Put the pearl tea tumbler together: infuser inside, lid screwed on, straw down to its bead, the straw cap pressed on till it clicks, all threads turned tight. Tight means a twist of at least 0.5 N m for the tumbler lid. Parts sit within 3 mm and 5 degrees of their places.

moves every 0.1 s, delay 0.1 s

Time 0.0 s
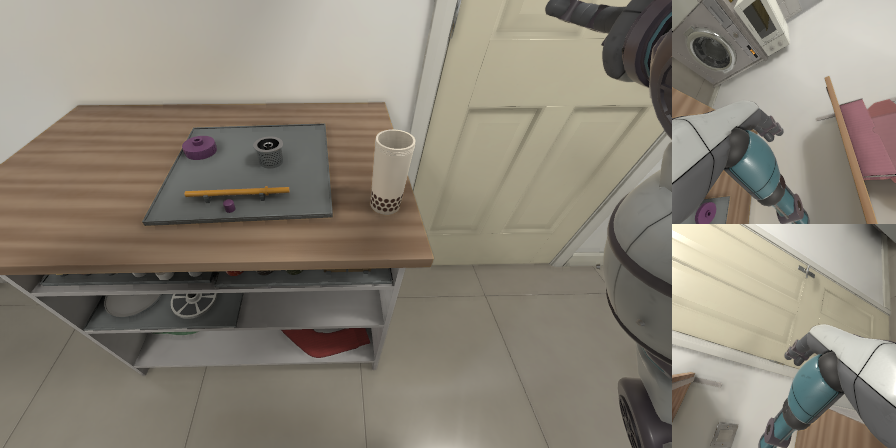C546 R551513351451496587584525548119t521486652i530630654m506630655e604609268 L395480349516499599592463484119t521513652i530370654m506370654e324516242

hold
R500497500e485506504 L500497499e500493494
R499490499e459512510 L499491499e501479486
R498482498e441510513 L499483498e502466481
R499475499e436501514 L499476498e502461483
R499471500e436492515 L500471498e502462487
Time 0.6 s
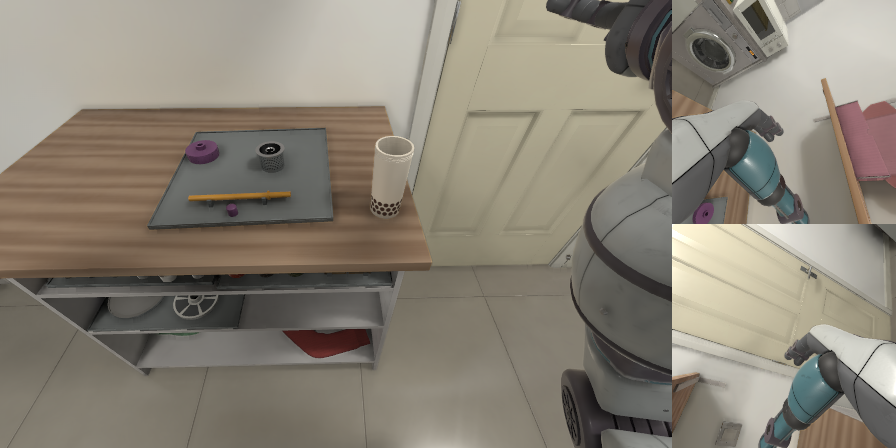C546 R551511352451495587584525549119t521486652i530630654m506630655e584617274 L395479350516498599592463484119t521513652i530370654m506370654e325510238

R500473501e445488511 L500473500e501466491
R500476501e453485507 L500475501e501469493
R500478501e458485504 L500477501501500500500e501472494
R500478500e458484503 L500478500e501473495
R499479500e455482503 L500479500e501472495
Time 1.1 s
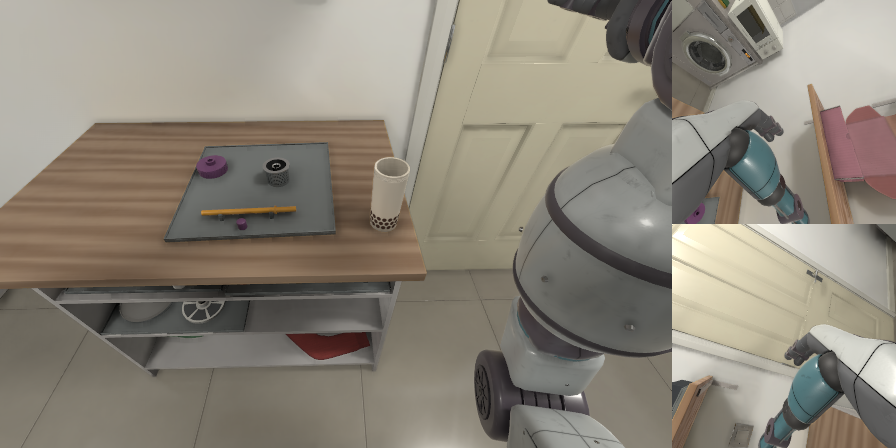C546 R552511355451496587584525549119t521486652i530630654m506630655e564622281 L396478352516498599592463484119t521513652i530370654m506370654e326507237

R499483501e451483500 L500482501e501472495
R500490502e451488497 L501489502499500500500e501477495
Re460494498 Le501487496
R500501501
hold
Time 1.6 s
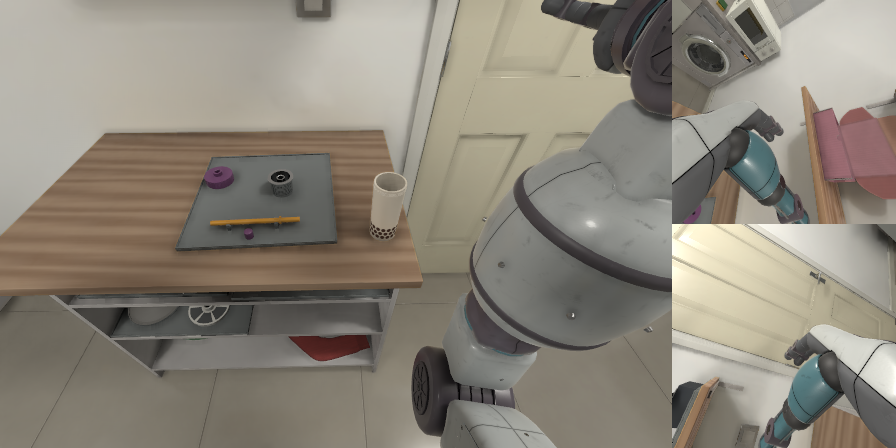C546 R553513357451496587584525548119t521486652i530630654m506630655e541623283 L397480355516499599592463485119t521513652i530370654m506370654e328503237

hold
hold
R498503500502498498500t500502501i500498501m500497500e507506494 L502501500499501497500t500498501i500502501m500503500
R494508501503495496500t500506501i500494501m500494500e518513486 L504504502498503493500t500494501i500506501m500506500
R491514503505492493500t500509501i500491501m500491500e532522475 L508509504496504488500t500491501i500509501m500509500
